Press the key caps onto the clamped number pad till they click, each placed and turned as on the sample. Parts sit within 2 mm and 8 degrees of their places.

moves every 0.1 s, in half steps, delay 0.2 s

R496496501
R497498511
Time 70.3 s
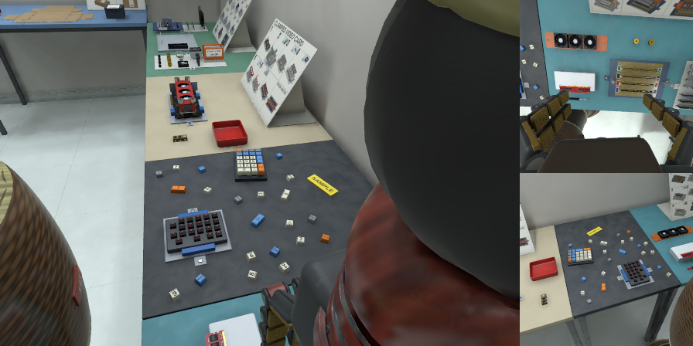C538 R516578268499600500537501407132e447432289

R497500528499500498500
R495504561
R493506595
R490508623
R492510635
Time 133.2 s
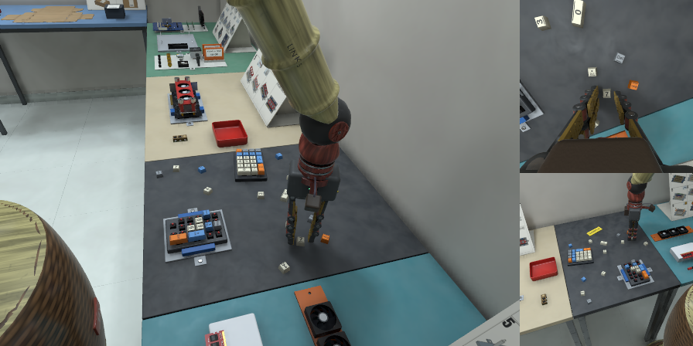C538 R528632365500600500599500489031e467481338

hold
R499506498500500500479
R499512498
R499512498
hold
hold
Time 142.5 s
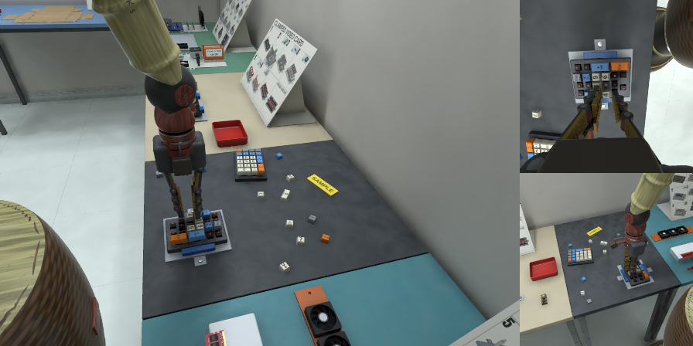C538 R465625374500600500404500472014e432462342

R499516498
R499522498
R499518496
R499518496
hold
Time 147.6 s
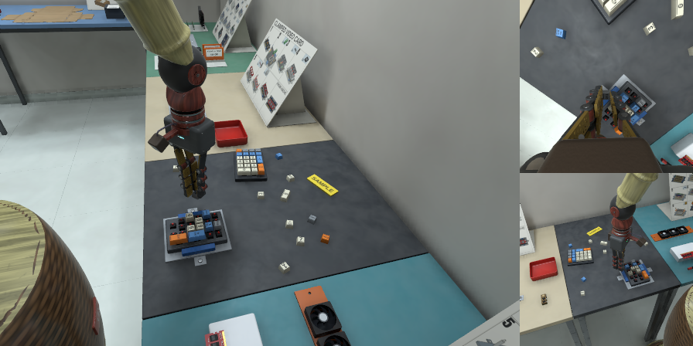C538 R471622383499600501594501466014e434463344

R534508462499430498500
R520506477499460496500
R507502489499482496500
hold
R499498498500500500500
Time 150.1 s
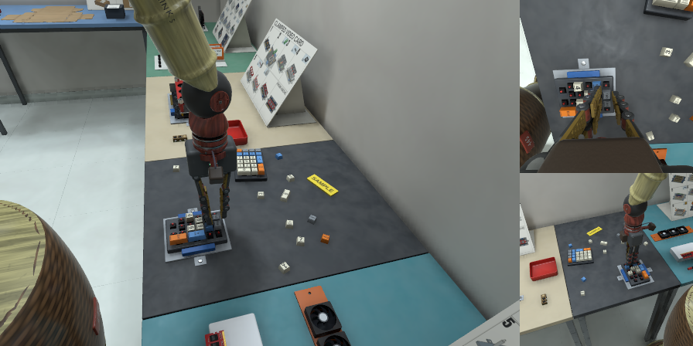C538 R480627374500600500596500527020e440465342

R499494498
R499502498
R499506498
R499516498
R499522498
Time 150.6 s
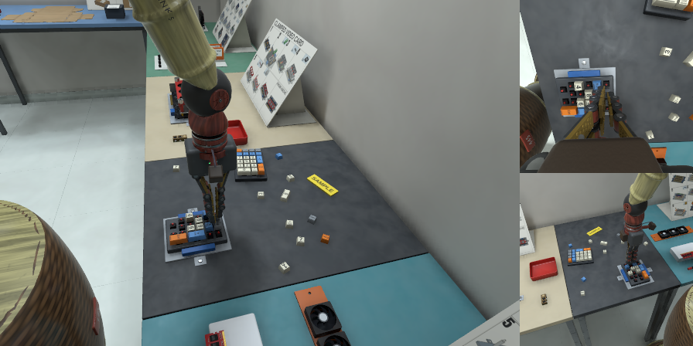C538 R480626374500600500596500527004e440465342

R497520499
hold
hold
R499500498500500500525
R503484503500502500500
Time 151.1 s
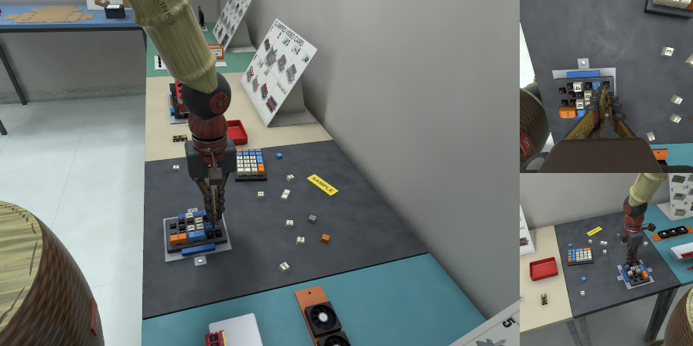C538 R480627374500600500596500527003e441466343

R522476522502506499500
R545472546502512499500
R567490570500518500500
R582508589500522500500
R586524594500522500500
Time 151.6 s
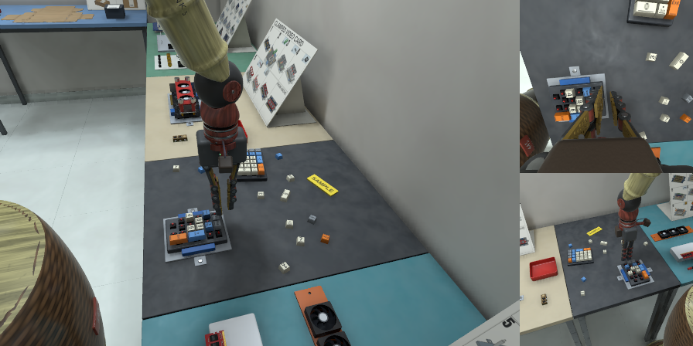C538 R488624383500600500598500519023e443467346

R581528587502520499500
R557528559502514499500
R532524534503510497500
R512512511
hold
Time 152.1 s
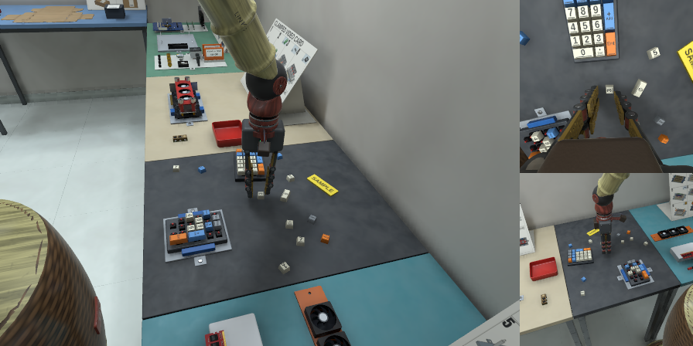C538 R506632401499600499600501504031e454481357

hold
hold
hold
R499506498500500500479
R499512498
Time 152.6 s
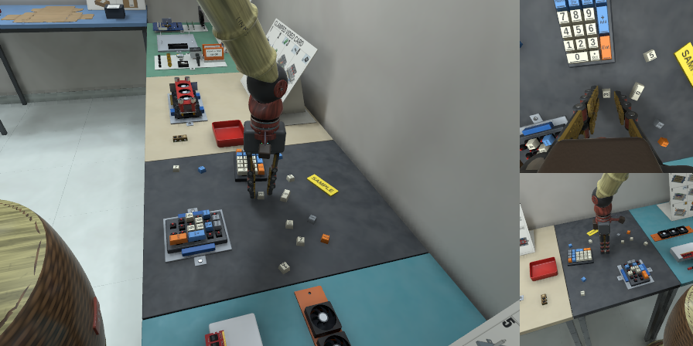C538 R506632402500600500600500504031e455482357

R497510499
hold
hold
hold
hold
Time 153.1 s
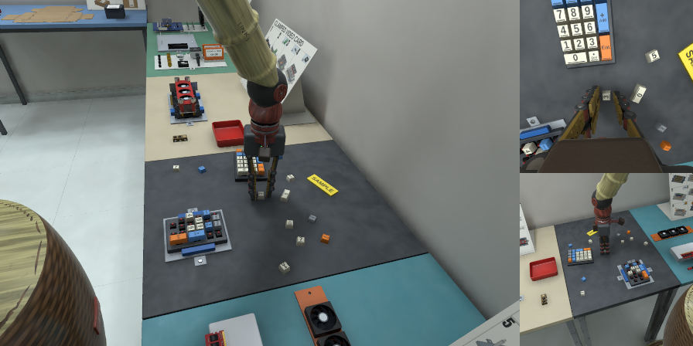C538 R506634402500600500600500504020e455483358

hold
R496492495500506500500
R491484490500516500495
R478468478500540500500
R464458468500564500500
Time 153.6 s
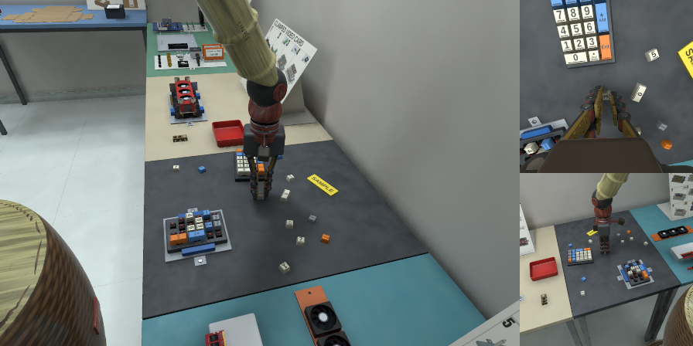C538 R505633401500600500600500499014e455482358

R455456458503586501500
R446464452501598502500
R446474450501604502500
R446480450499606503500
R445486449501606502500
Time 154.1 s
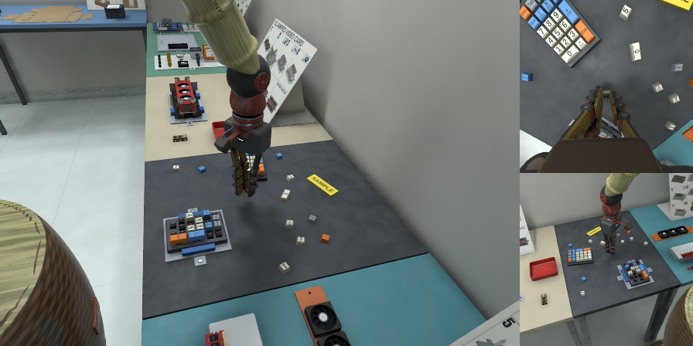C538 R494625392501600500573500432014e446471350

R446488450501606502500
R444490451501606502500
R444492451501606502500
R446494450500606500500
R446496450498606501500
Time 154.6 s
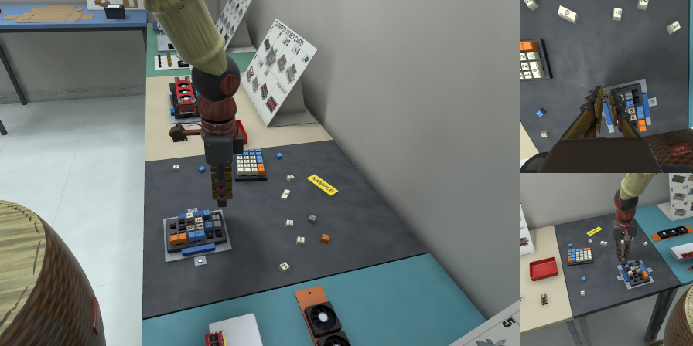C538 R480622379500600501489501401014e438464343

R445500449499606503500
R446502450501604502500
R451502455501596502500
R458504461500582500500
R470504474500554500500
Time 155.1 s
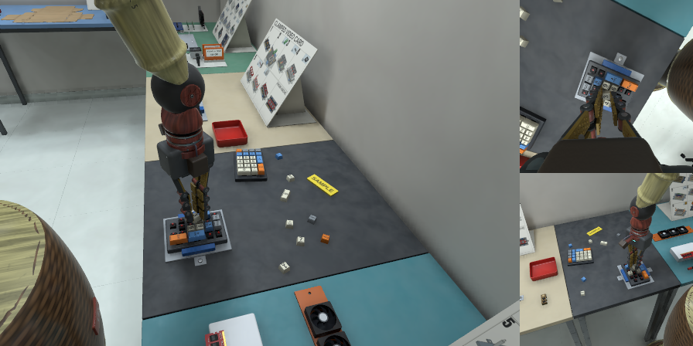C538 R467623367500600500415500448014e431460337

R482504485500530500500
R494500494
hold
R499498496500500500500
hold
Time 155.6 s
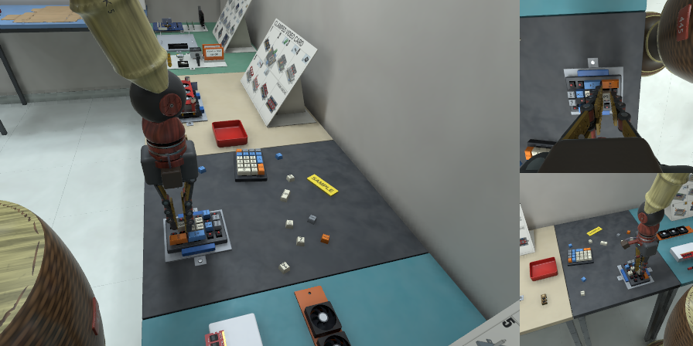C538 R463624364500600500404500472014e430460336

hold
R499506498500502500500
R499514498
R499512498
hold
hold
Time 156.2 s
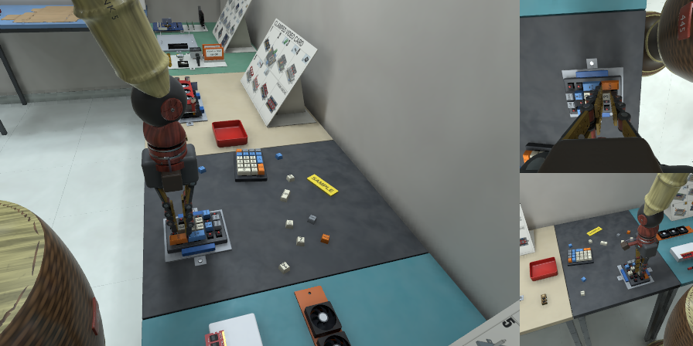C538 R463627364500600499404500473014e432461337

hold
hold
R499498498500500500510
R499498498500500500509
hold
hold
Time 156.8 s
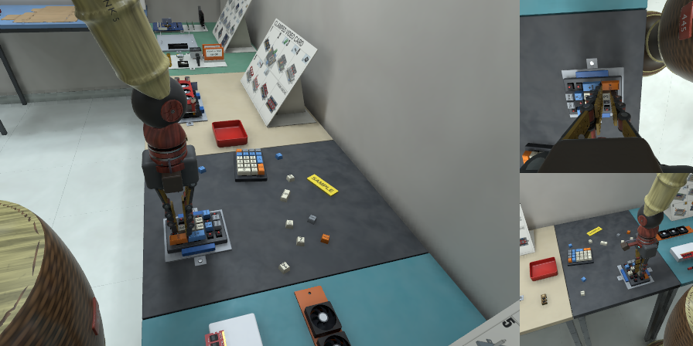C538 R463627364500600500404500473014e432461337

hold
hold
hold
hold
R499492498500500500484
R499488498
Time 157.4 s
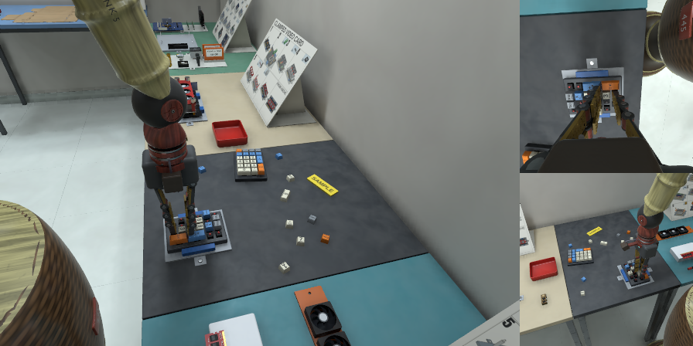C538 R463627364500600500404500473023e432461337

hold
hold
R499500496
R499506498
R499516498
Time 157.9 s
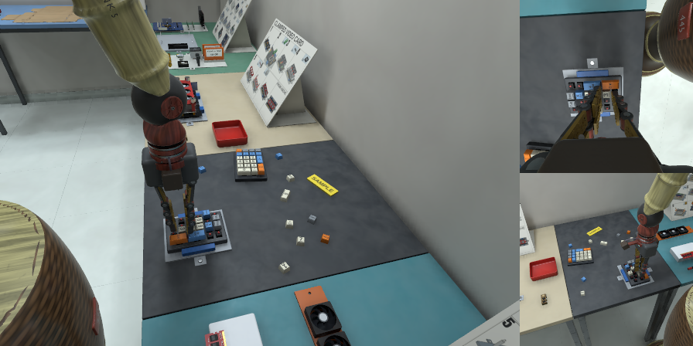C538 R463626364500600499404500473013e431460336

R499524498
R499518498
hold
hold
R501500496502500499525
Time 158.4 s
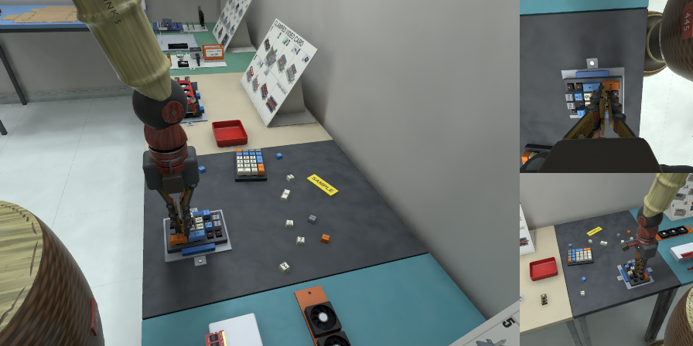C538 R463627364500600499404500473002e433462338

R506484494502498499500
R530474488502494499500
R556472479500492500500
R583484471500486500500
R604496466500482500500
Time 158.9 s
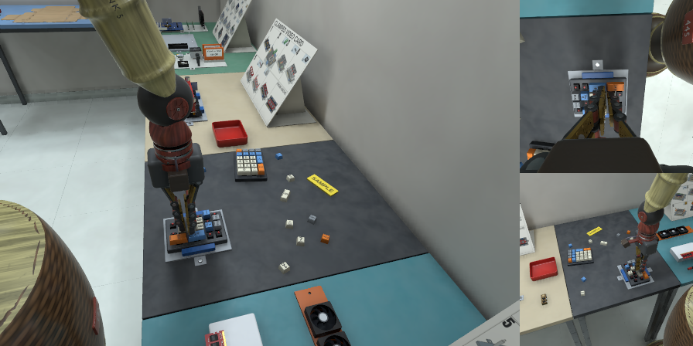C538 R469624362500600500405500470007e433460334

R618504463499480498500
R620512461497480499500
R618516461497478499500
R616520462499480498500
R606520465499482498500
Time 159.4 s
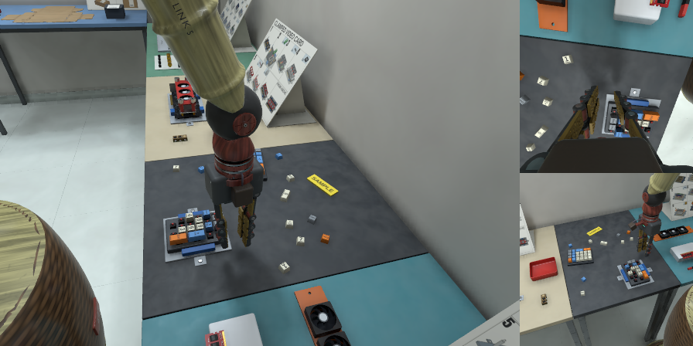C538 R498626354499600500411499454031e450467331

R591522470499484496500
R563518479499488496500
R532516487
R509506495499498498500
R501500497
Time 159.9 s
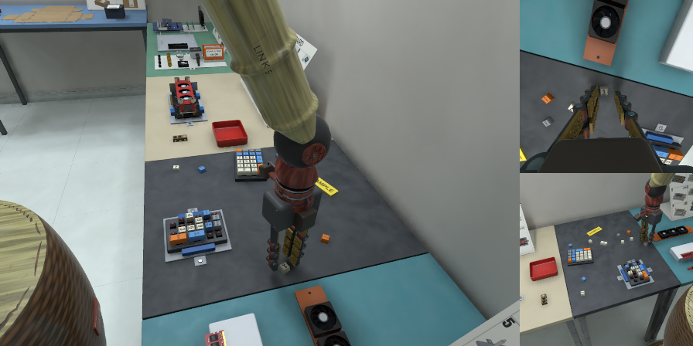C538 R518632348499600500417499444031e462475328

hold
hold
hold
R500506500500498500479
R500512500
R498510501
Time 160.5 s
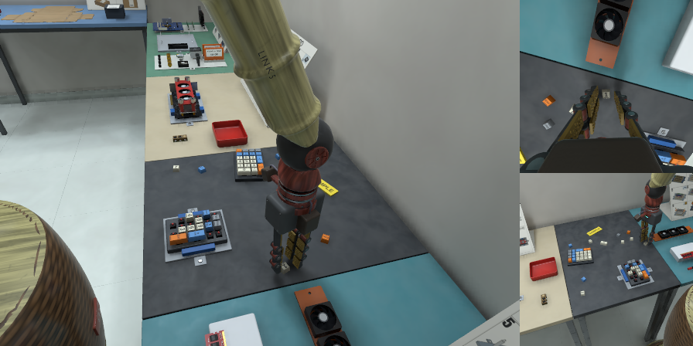C538 R518633348500600500417500444031e463476329

hold
hold
hold
R499498498
R499498498
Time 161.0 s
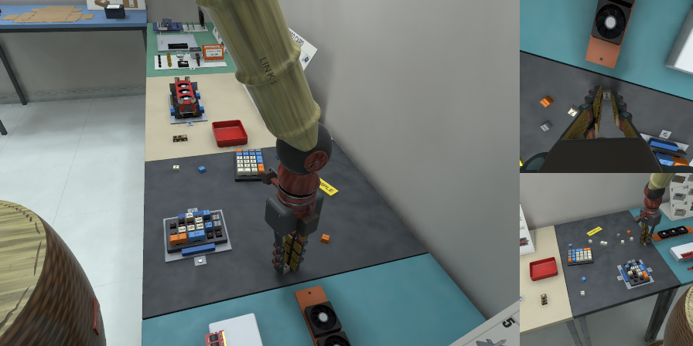C538 R518634348500600500418500443014e464477329

R497492499
R490484501502496499496
R466464513502480499505
R439448524500462500500
R408446539500444500500
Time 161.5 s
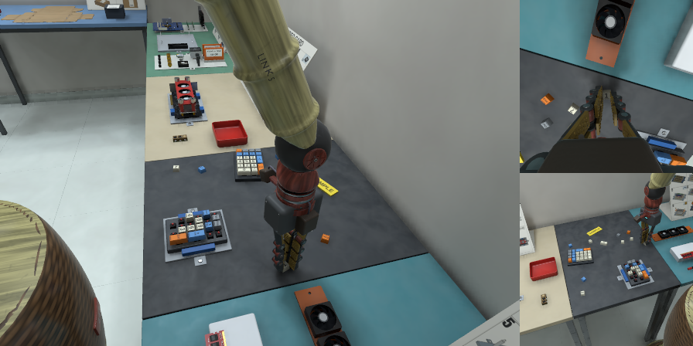C538 R516632349500600500421500439014e461474329

R385458548498432501500
R375474554499424503500
R373484555501422502500
R372492553501420504500
R374496552501422502500
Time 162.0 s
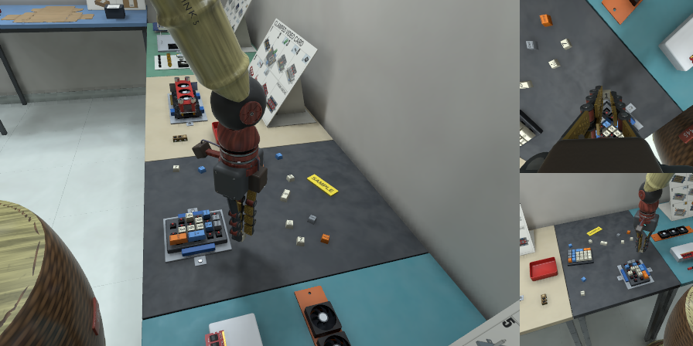C538 R488622361501600499468500405014e442463334

R385500548501428502500
R400506541501440504500
R433508526501458504500
R465508514501476504500
R489504504
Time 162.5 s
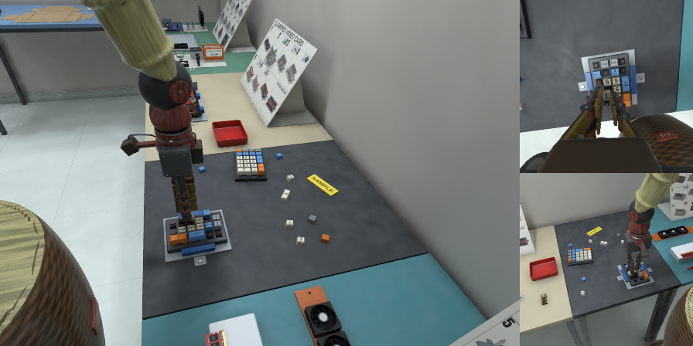C538 R462623372501600499523499403014e429460340

R496500499
hold
hold
hold
R500506500
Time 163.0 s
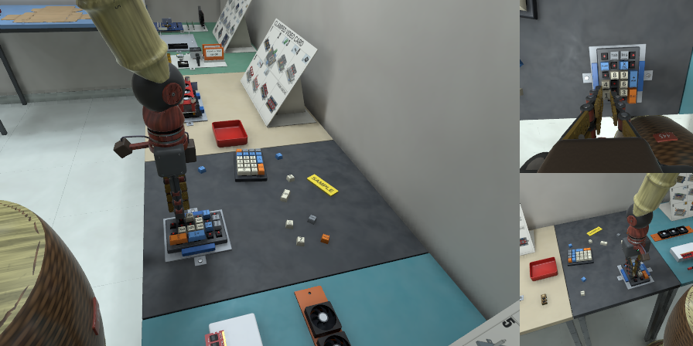C538 R460624373500600500527500404014e429461340

R500514500
R499512498
hold
hold
hold
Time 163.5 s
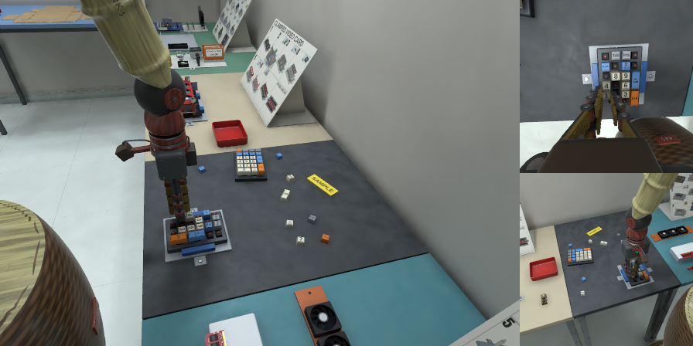C538 R461627373500600499527500404014e430462342

hold
R499498498502500499510
R499498498502500499509
R499498496
hold
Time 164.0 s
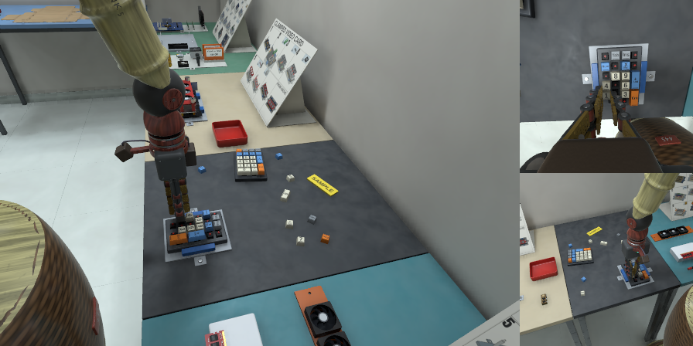C538 R461627373500600500527500404014e430462342

hold
hold
hold
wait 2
R499492498500500500484
R499486498
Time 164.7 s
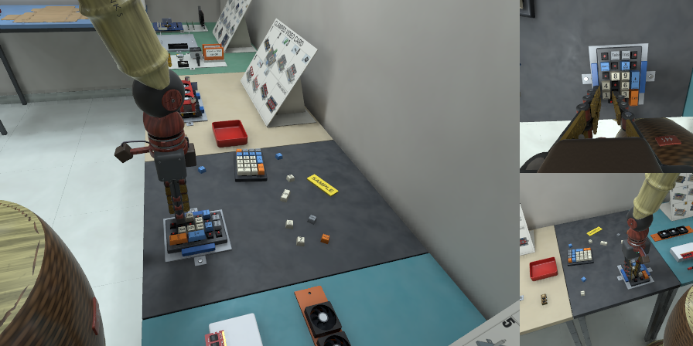C538 R461627373500600500527500404023e430462342

hold
hold
R499502498
R499506498
R499516498
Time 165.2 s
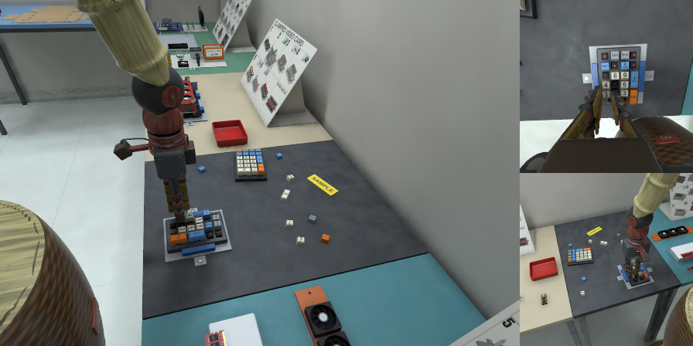C538 R461626373500600500527500404010e429461341

R499522498
R497518497
hold
hold
R497500499498500501525
